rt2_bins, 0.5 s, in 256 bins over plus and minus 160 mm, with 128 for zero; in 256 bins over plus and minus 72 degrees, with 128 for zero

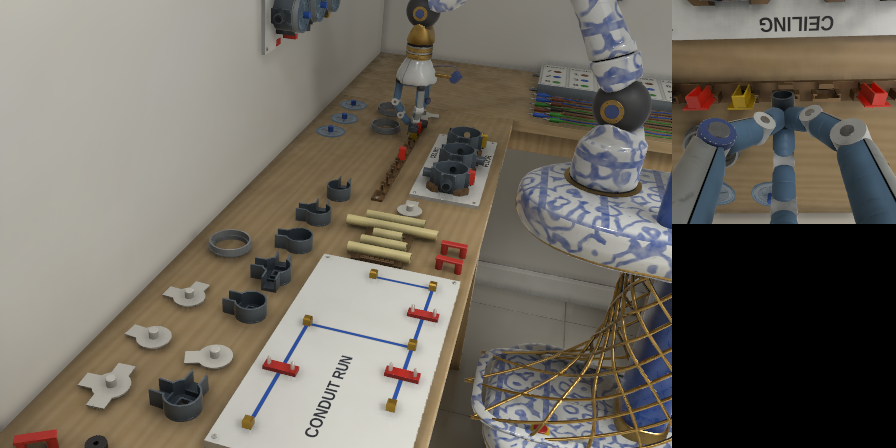R 496 -77 77, 0 -1 -100, 54 84 -1, 1, tips 0 -7 146, 7 4 146, -9 5 146. Base. Camera 255 1476 655, 22 -84 -49, -96 -28 5

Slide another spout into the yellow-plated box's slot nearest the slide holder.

0 113 121 149 130 126 54 255 128 131 126 123 125 124 132 126 125 128 128 128
